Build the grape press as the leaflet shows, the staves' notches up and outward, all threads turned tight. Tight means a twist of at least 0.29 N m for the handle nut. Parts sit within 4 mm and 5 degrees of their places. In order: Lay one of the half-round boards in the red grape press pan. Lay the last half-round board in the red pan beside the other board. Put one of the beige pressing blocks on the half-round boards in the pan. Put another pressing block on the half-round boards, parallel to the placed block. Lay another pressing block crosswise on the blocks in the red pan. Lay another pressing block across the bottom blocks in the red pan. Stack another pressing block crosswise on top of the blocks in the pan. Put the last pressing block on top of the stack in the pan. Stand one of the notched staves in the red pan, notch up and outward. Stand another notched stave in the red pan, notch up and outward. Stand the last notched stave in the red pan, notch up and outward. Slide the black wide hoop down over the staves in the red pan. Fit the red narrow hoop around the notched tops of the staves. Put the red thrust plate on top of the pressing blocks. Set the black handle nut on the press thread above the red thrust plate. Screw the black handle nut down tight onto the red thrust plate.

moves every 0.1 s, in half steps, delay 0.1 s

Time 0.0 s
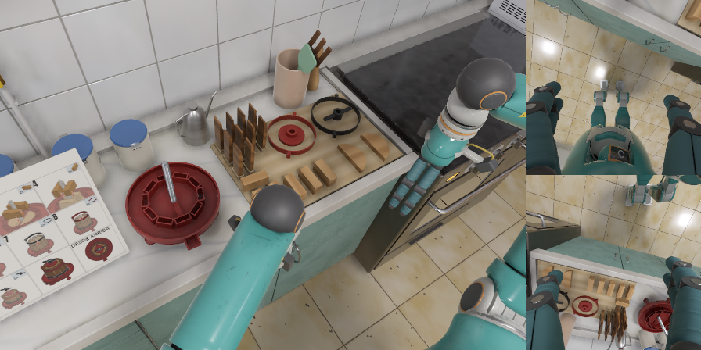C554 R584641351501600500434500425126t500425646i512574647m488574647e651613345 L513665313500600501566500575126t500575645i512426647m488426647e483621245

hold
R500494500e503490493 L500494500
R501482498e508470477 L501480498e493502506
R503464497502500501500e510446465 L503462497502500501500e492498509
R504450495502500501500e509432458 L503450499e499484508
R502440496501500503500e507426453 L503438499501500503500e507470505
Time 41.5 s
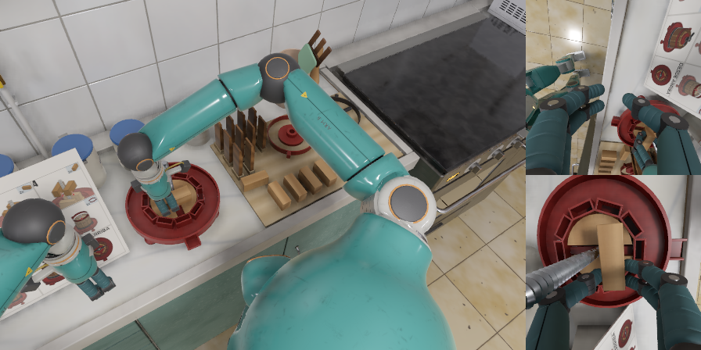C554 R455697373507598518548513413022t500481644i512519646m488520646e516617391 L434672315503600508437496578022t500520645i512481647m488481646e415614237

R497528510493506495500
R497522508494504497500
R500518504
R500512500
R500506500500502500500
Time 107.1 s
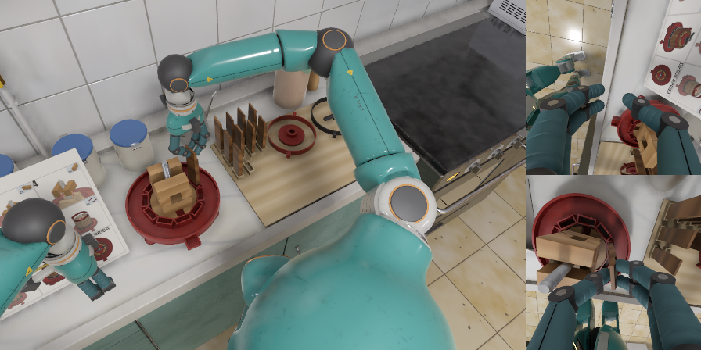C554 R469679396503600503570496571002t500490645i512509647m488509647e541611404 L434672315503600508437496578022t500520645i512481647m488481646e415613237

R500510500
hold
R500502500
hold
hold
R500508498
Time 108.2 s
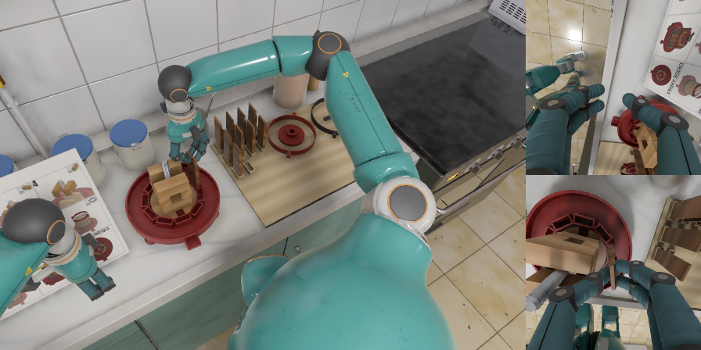C554 R469684396503600503570495571002t500490645i512509647m488509647e540613405 L434672315503600508437496578022t500520645i512481647m488481646e415613237

R500500500
hold
Rt500518491i500484493m500484493
Rt500506498i500494498m500494498
Rt500499500i500501500m500501500
Rt500498500i500502500m500502500
Rt500497499i500503499m500503499
Rm500503499
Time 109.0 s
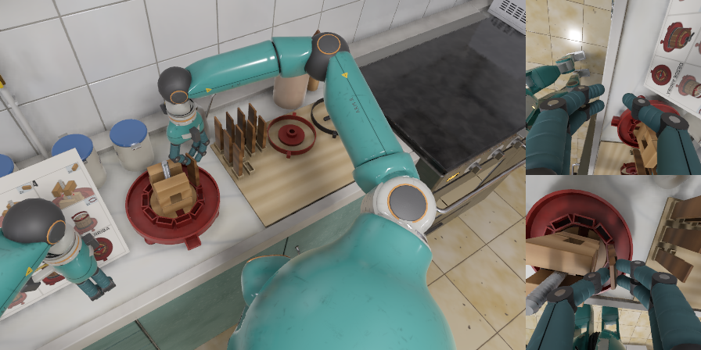C554 R469685395503600504570495571007t500487645i512511647m488511647e540613405 L434672315503600508437496578022t500520645i512481647m488481646e415613237

Ri500502500m500502500
Ri500502500m500502500
R500498500
R500484500t500499501m500501500
R502470500
R506468503
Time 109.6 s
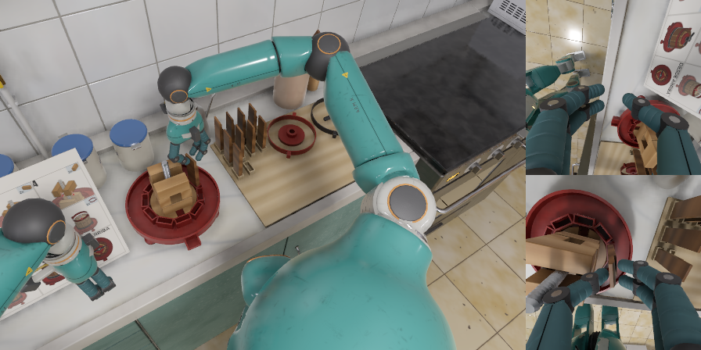C554 R469683395503600504570495571012t500485645i512514646m488514646e540613405 L434672315503600508437496578022t500520645i512481647m488481646e415613237

R513478508500502500500
R530490520500508500500
R548500532500514500500
R567506542500518500500
R579506548500520500500e581496516
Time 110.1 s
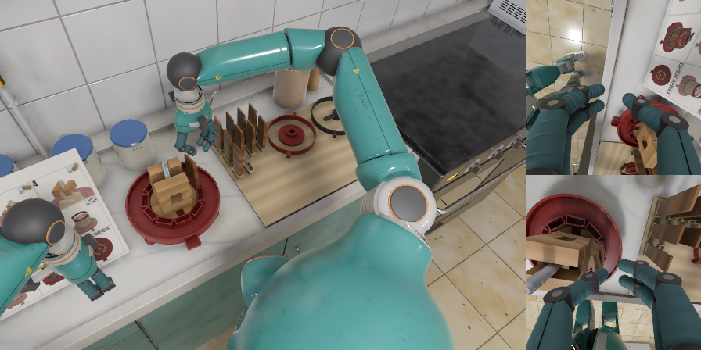C554 R475678399503600504574495567012t500485646i512514646m488514646e547611406 L434672315504600508437496578022t500520645i512481647m488481646e415613237

R579506550498518502500e579496512
R573506547498518500500
R558510537500516500500
R539514525500510500500
R521524513500506500500
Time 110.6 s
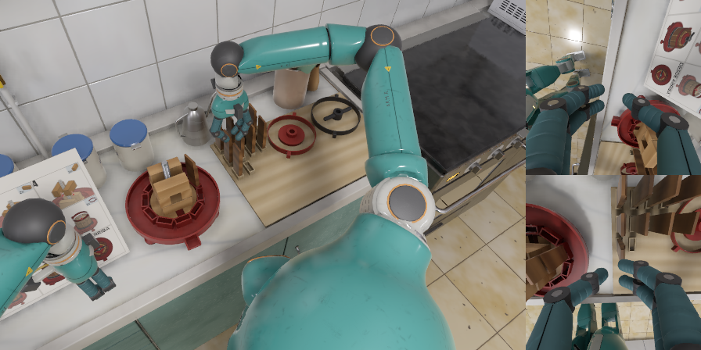C554 R493680410503600502584496554012t500485646i512514646m488514646e567611409 L434672315503600508437496578022t500520645i512481647m488481646e415614237

R507528505
R500520502
hold
hold
hold
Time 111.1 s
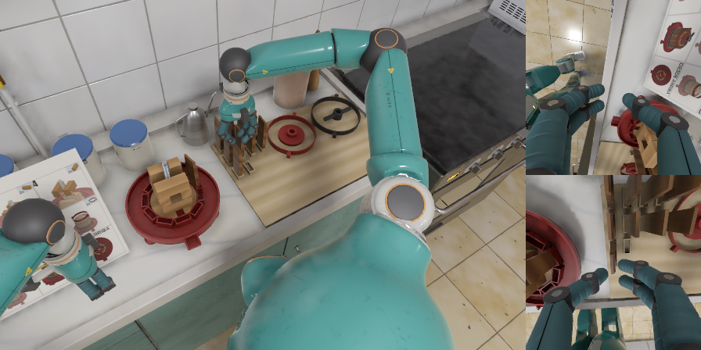C554 R497685413503600502586496551012t500485646i512514646m488514646e569613410 L434672315503600508437496578022t500520645i512481647m488481646e415614237

R500514500t500498500i500502500m500502500
R500528500
R500536500
R500534500
R500530500
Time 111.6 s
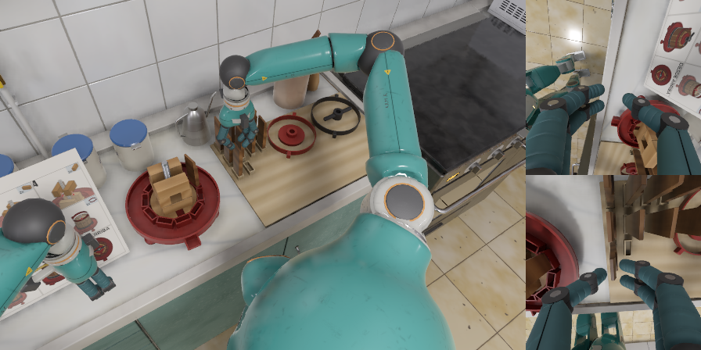C554 R497690413503600502586496551016t500483646i512515646m488516646e568615410 L434672315503600508437496578022t500520645i512481647m488481646e415614237

R500524500
hold
R500504500
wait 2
Rt500505500i500496500m500496500
Rm500495500
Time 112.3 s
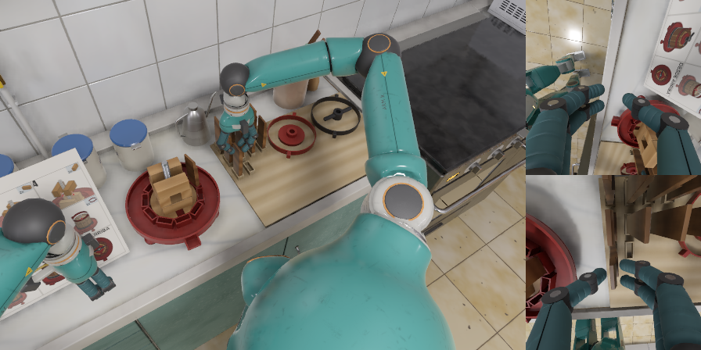C554 R497695413503600502586496551016t500483646i512516646m488516646e568617411 L434672315503600508437496578022t500520645i512481647m488481646e415614237

Rt500505500i500495500
Rt500505500i500495500m500495500
Rt500505500i500495500m500495500
Rt500501500i500499500m500499500
Rt500510495i500493497m500493497
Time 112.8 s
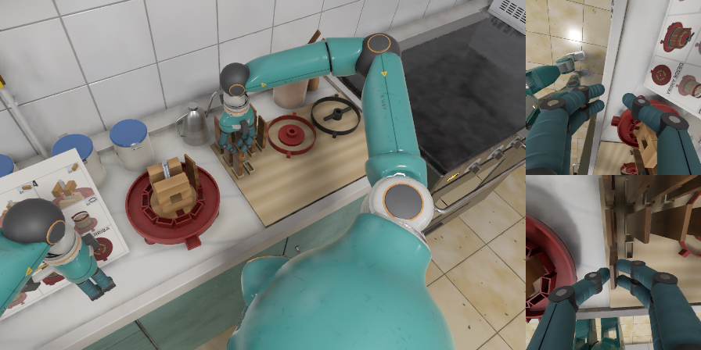C554 R497695413503600502586496551006t500488646i512511647m488511647e568617411 L434672315503600508437496578022t500520645i512481647m488481646e415614237

Rt500520489i500486493m500486493
R500498500t500526485i500480490m500480490
R500482498i500481490m500481490
R500464498i500480490m500480490
R498450496e503476492
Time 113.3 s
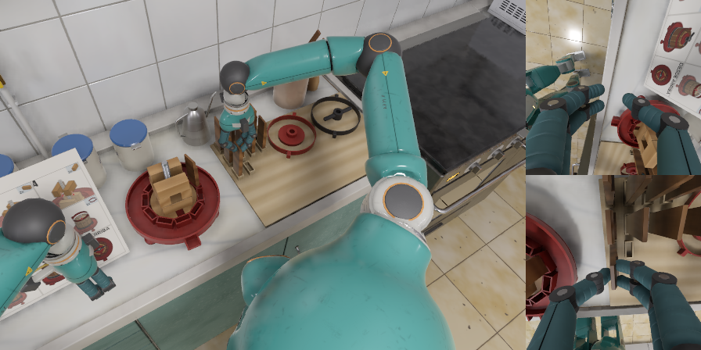C554 R497693413503600502586496551002t500491645i512510646m488510646e568616411 L434672315503600508437496578022t500520645i512481647m488481646e415614237

R493444491500502500500
R481450478498510500500
R467464460498516498500
R453468442500522500500
R444468431500528500500
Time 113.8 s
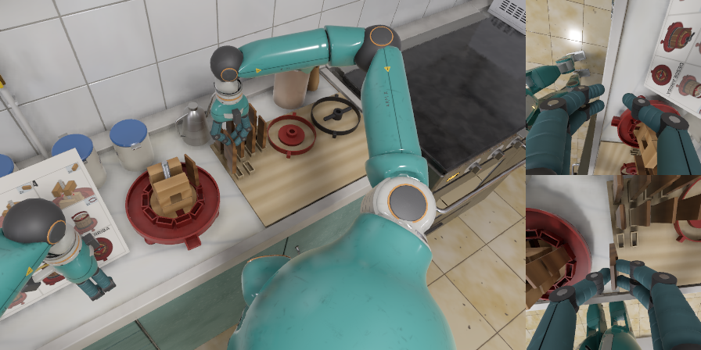C554 R492681407503600502590496544002t500491645i512509646m488510646e565611409 L434673315503600508437496578022t500520645i512481647m488481646e415614237

R443468425498530500500e436474482
R444470429498528500500
R451480438498522500500
R462492451498518500500
R477508471500512500500
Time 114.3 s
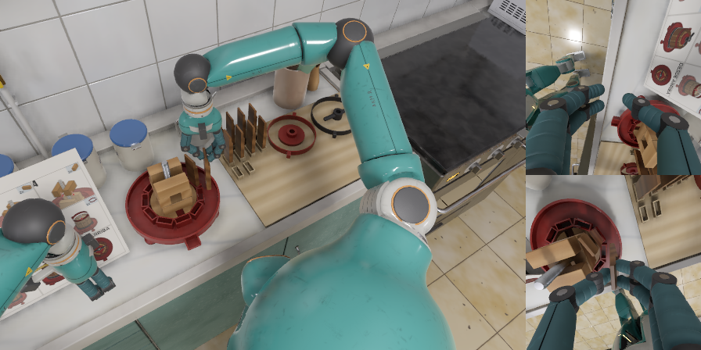C554 R479674390504600500597496523002t500491645i512509646m488510646e549606405 L434672315503600508437496578022t500520645i512481647m488481646e415613237

R490522487500506500500
R497520496
hold
hold
hold
R494504503
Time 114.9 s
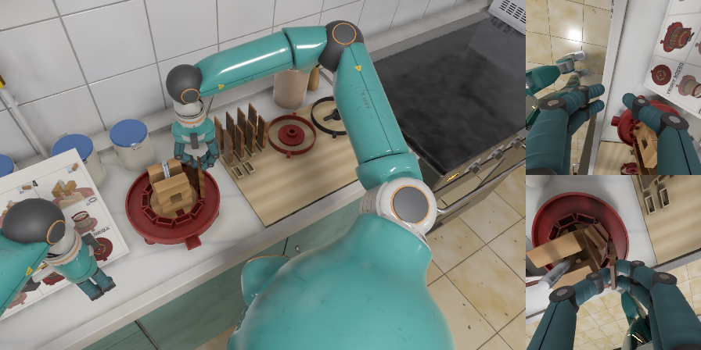C554 R475677386504600500599496517002t500491645i512509646m488510646e545606404 L434672315503600508437496578022t500520645i512481647m488481646e415613237

R487508505
R490512503
R496512502
R500512500
R502510500
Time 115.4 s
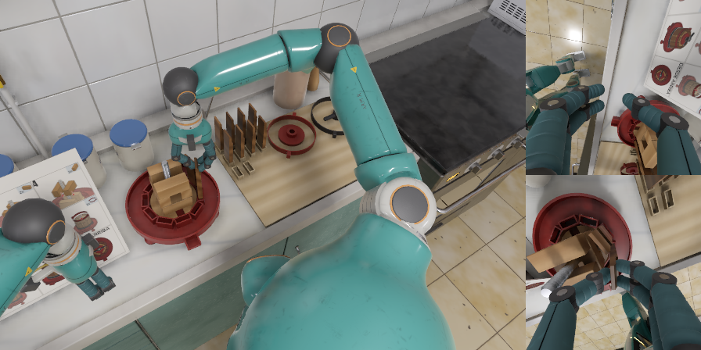C554 R473679386504600500599496517002t500491645i512509646m488510646e543608404 L434672315503600508437496578022t500520645i512481647m488481646e415614237

R500508500
hold
R500500500
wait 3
R500508498
R500516498502502502500
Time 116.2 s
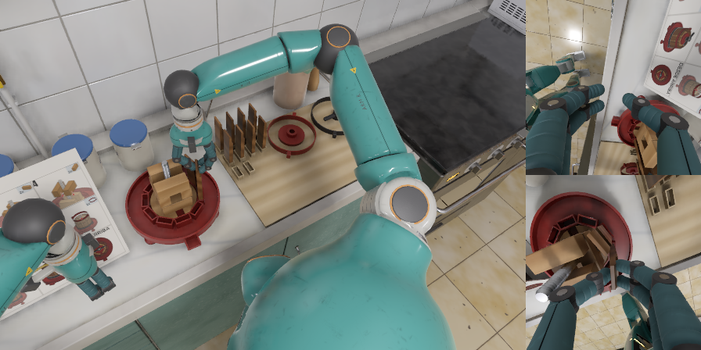C554 R474680386504600500598496517002t500491645i512509646m488510646e543608404 L434672315503600508437496578022t500520645i512481647m488481646e415613237

R502520498
R502518498
hold
R500504500
hold
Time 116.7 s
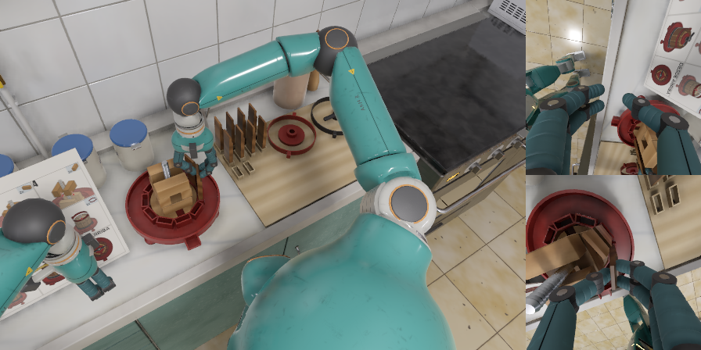C554 R474685386503600501599497516002t500491645i512509646m488510646e543610405 L434672315503600508437496578022t500520645i512481647m488481646e415614237

hold
Rt500513494i500490496m500490496
Rt500499500i500499500m500499500
Rt500499500i500501500m500501500
Rt500498500i500503500m500503500
Rt500498499
Ri500502499m500502499
Rt500498500i500501500m500501500
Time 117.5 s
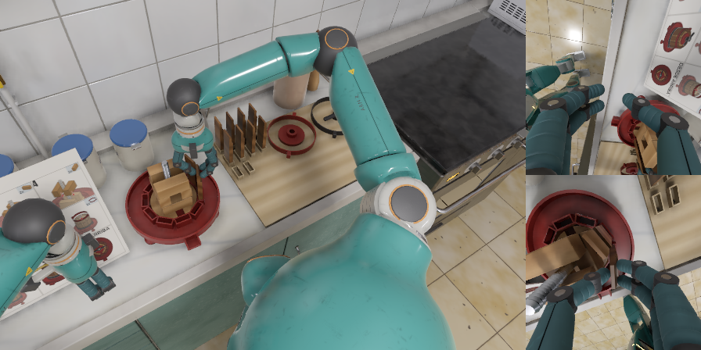C554 R474685386503600501599497516008t500487645i512512647m488512647e543610405 L434672315503600508437496578022t500520645i512481647m488481646e415614237

Ri500501500m500501500
R500490500
R500474500t500499500i500501500
R504458502
R507450507502498500500e515474494
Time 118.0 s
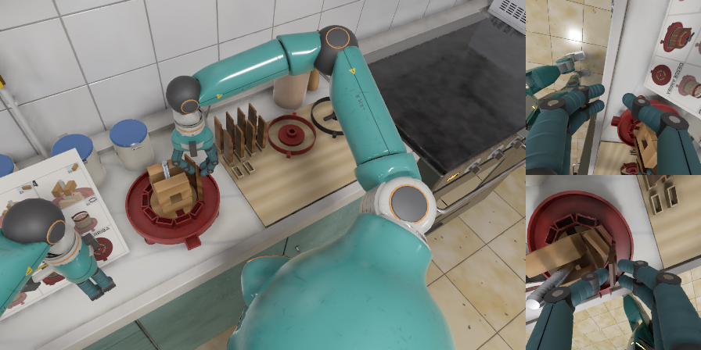C554 R474682386503600501599497516011t500486645i512514646m488514646e543609404 L434672315503600508437496578022t500520645i512481647m488481646e415614237

R515460522502496500500e526478499
R529484542500492500500
R545506560498488500500
R555514575500486500500
R561518582502484500500
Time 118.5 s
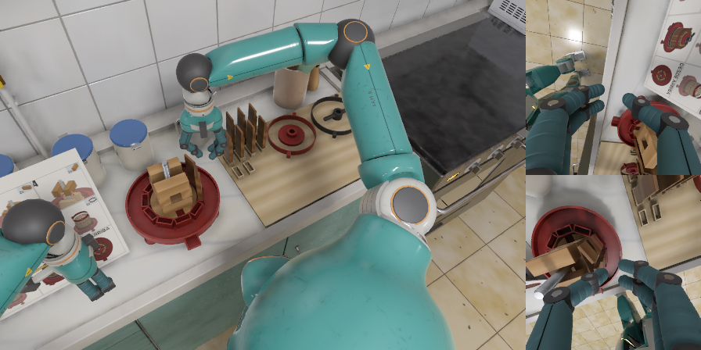C554 R480675394502600501598497522012t500485645i512514646m488514646e552607406 L434673315504600508437496578022t500520645i512481647m488481646e415614237

R563518582502484500500
R561518582500484500500e562512507
R560518584500484498500e554510505
R560518584500482498500e552510502
R563520582502482500500
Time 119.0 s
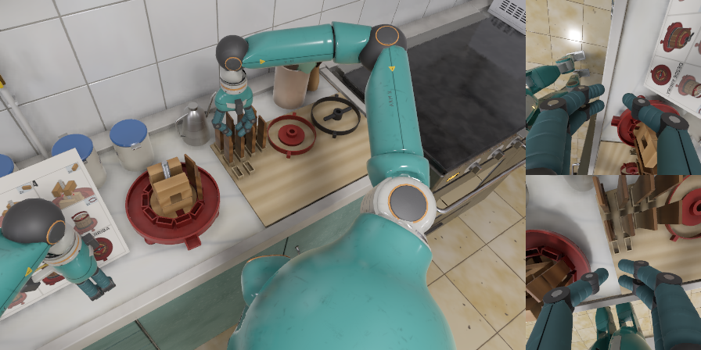C554 R497680416502600501593497536012t500485645i512514646m488514646e569611409 L434672315503600509437495578022t500520645i512481647m488481646e415613237

R559516580502484500500
R557516575500486498500
R547514562500488498500
R531510544502490500500
R517506526
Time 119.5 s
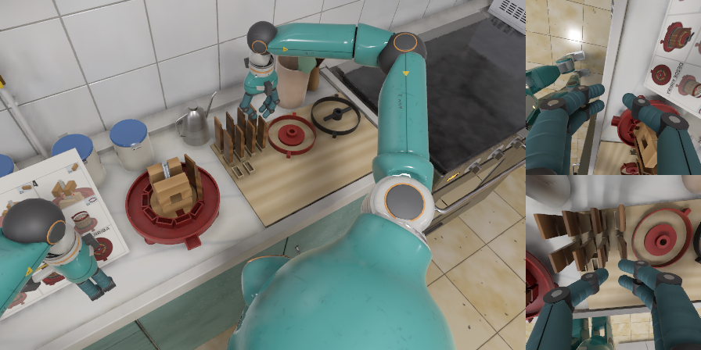C554 R512684437503600501587497549012t500485645i512514646m488514646e580615409 L434672315503600509437495578022t500520645i512481647m488481646e415614237

R507502511
hold
hold
R500516498t500498500i500502500m500503500
R498530496
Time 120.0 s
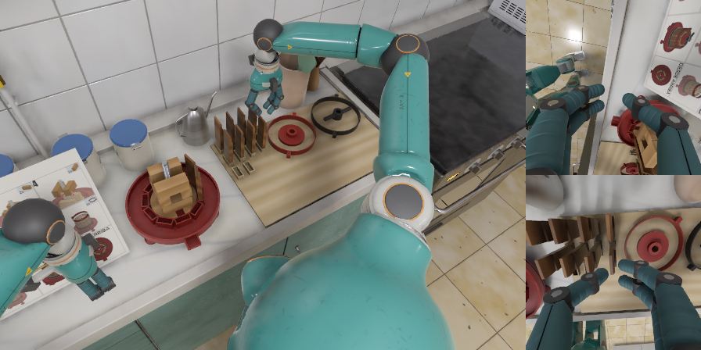C554 R515685440503600502586497551012t500485645i512514646m488514646e581615409 L434672315503600508437496578022t500520645i512481647m488481646e415614237

R498536498498498498500m500502500
R498534498
R500530500500500500500
R500524500
hold
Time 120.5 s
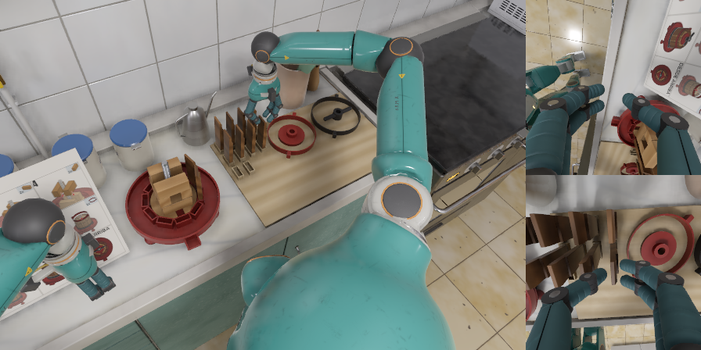C554 R514693439504600501585496552016t500483645i512516646m488516646e580618410 L434672315503600508437496578022t500520645i512481647m488481646e415614237

R500504500
R500500500
hold
Rt500504500i500496500m500496500
hold
Rt500504500i500495500m500495500
Rt500504500i500495500m500495500
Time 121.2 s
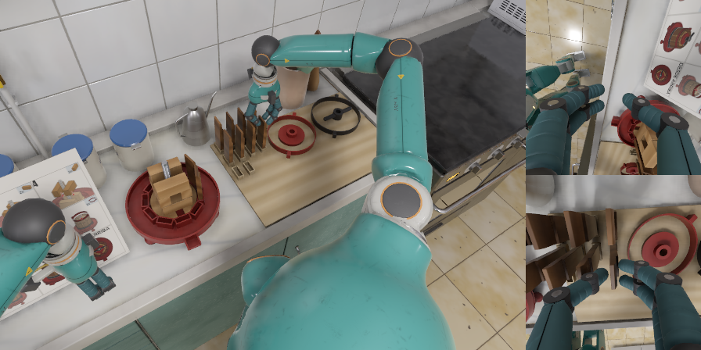C554 R515695439503600502586496551011t500486645i512514646m488514646e580619410 L434672315503600508437496578022t500520645i512481647m488481646e415614237

Rt500504500i500495500m500495500
Rt500499500i500495500m500495500
Rt500505498i500496498m500496498
Rt500515493i500490495m500490495
Rt500525486i500484491m500484491
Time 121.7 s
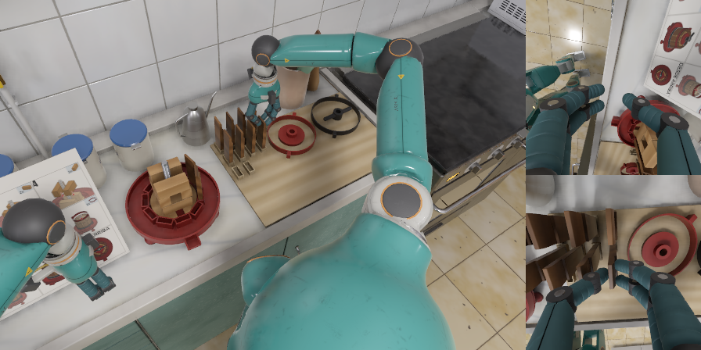C554 R515695439503600502586496551006t500487646i512509647m488509647e580619410 L434672315503600508437496578022t500520645i512481647m488481646e415614237

Rt500525486i500482491m500482491
R500496500t500525486
R500480500i500482491m500482491
R500458500
R500434500e505476493
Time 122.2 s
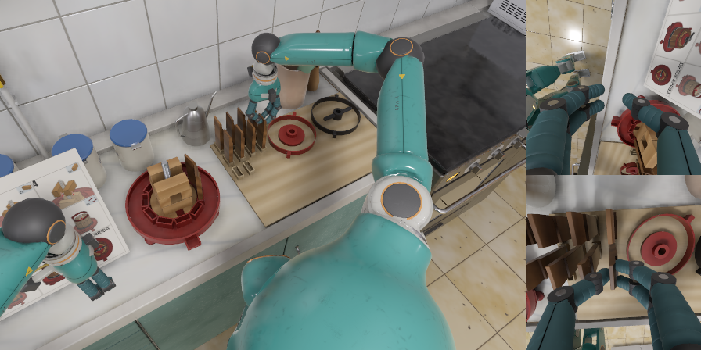C554 R515693439503600502586496551002t500490645i512509646m488509646e580618410 L434672315503600508437496578022t500520645i512481647m488481646e415614237

R500416500e505466489
R500398500e503466488
R500394498
R497400496500496500500
R489416491500492500500
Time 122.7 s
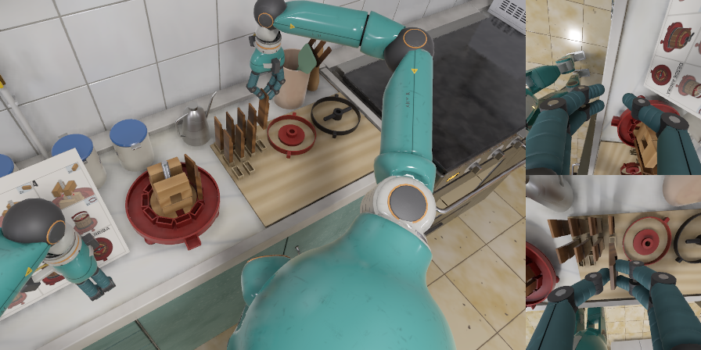C554 R514668439503600502586497552002t500490645i512509646m488509646e581611408 L434672315503600508437496578022t500520645i512481647m488481646e415613237

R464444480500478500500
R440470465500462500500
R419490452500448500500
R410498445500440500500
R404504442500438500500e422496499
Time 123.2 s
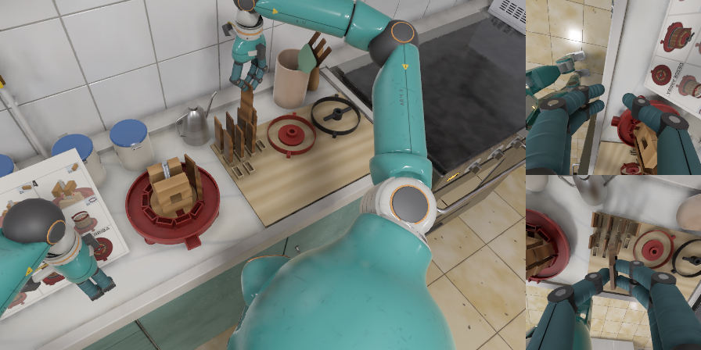C554 R500657431502600502565497576002t500490645i512509646m488509646e572607407 L434672315503600508437496578022t500520645i512481647m488481646e415614237

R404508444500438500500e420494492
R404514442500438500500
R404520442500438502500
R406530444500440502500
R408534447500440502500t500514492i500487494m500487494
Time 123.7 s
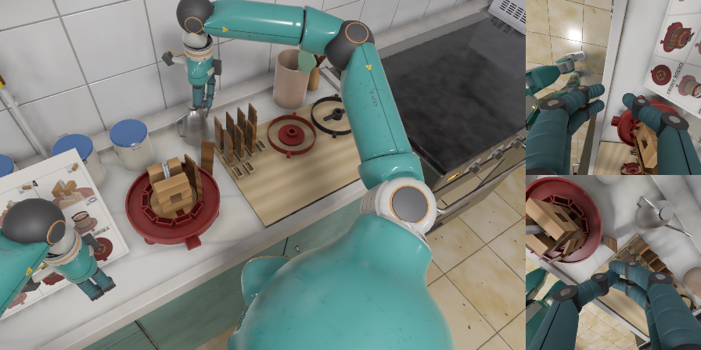C554 R474661415500600503512497599000t500499641i512503643m488503643e550607406 L434672315503600508437496578022t500520645i512481647m488481646e415613237

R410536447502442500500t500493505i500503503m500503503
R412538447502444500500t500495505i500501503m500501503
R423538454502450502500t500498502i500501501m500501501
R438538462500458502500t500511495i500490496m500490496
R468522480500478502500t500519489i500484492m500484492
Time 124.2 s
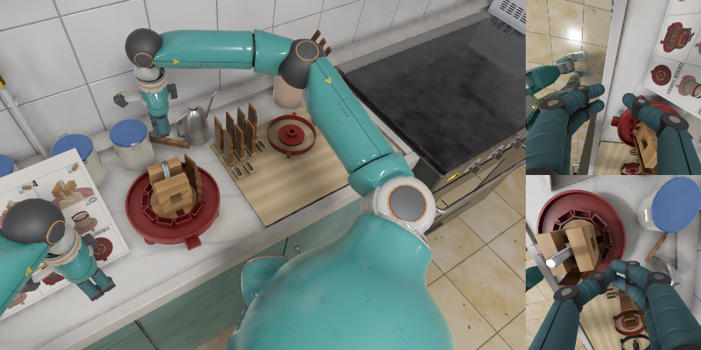C554 R451671402499600503462497592000t500496644i512504646m488504646e528614399 L434672315503600508437496578022t500520645i512481647m488481646e415613237

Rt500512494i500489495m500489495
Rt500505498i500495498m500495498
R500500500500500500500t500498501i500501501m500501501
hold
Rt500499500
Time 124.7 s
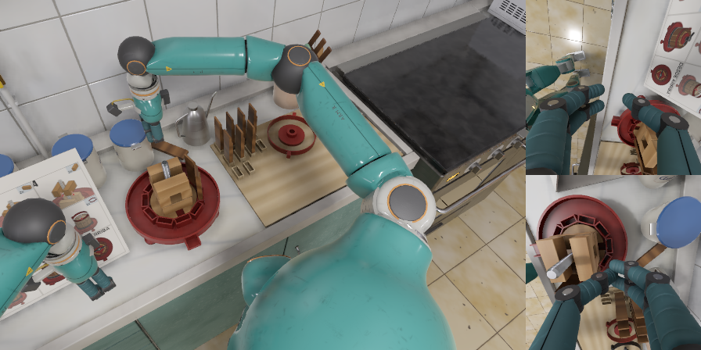C554 R449673400498600503456497590000t500497644i512504646m488504646e524616398 L434672315503600508437496578022t500520645i512481647m488481646e415613237

Rt500499500
hold
Ri500499499
Rt500501499m500499499
hold
R502502502500506500500
R501504506502512500500
R503512512504524500500
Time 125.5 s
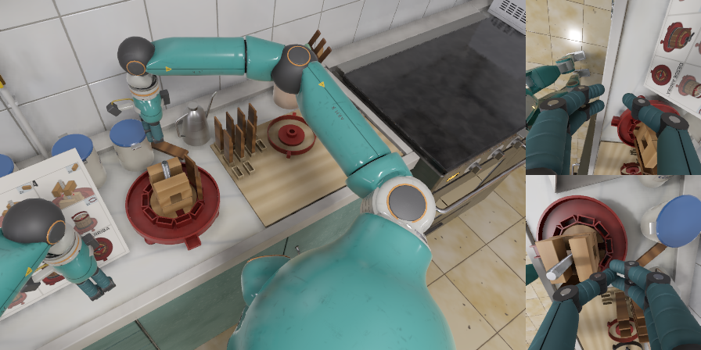C554 R449673401499600503459497591000t500496644i512504646m488504646e524616398 L434672315503600508437496578022t500520645i512481647m488481646e415614237

R504518519508538501500
R505524523510548503500
R505528525509550505500
R505530525509552505500
R505528527509554505500
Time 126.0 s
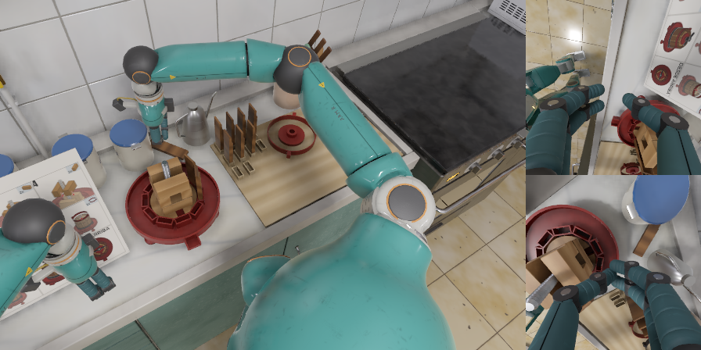C554 R450679406498599511496489599000t500496644i512504646m488504646e525617399 L434672315503600508437496578022t500520645i512481647m488481646e415614237

R505528527509552507500
R505528525509552509500
R505528525511554509500
R505528525511552509500
R505530525511552511500
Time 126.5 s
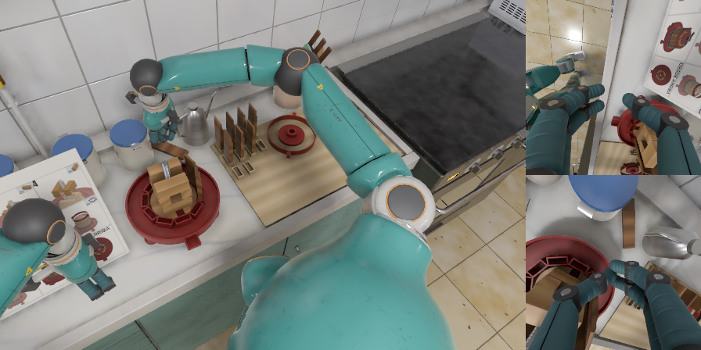C554 R451686413499598522545481587000t500496644i512504646m488504646e526619400 L434672315503600508437496578022t500520645i512481647m488481646e415614237

R505530527510552513500
R505528527510552515500
R505528525510552515500
R505528525510552515500e498504500
R505530525510550517500
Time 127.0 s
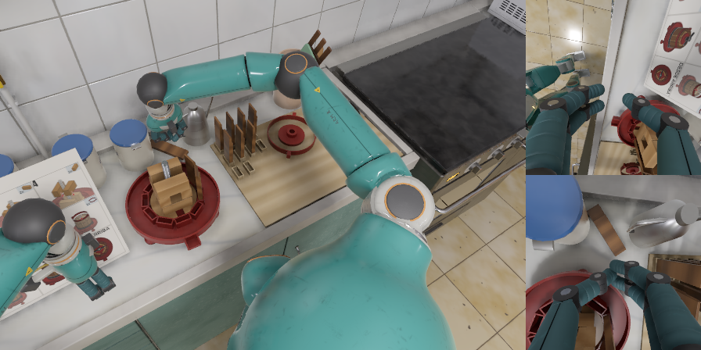C554 R453694421499595532582482554000t500496644i512504646m488504646e526622400 L434672315503600508437496578022t500520645i512481647m488481646e415613237

R505528525510550519500
R505528527510550519500
R505530527510550519500
R505530525510548521500t500500501
R505530525509548523500t500500501
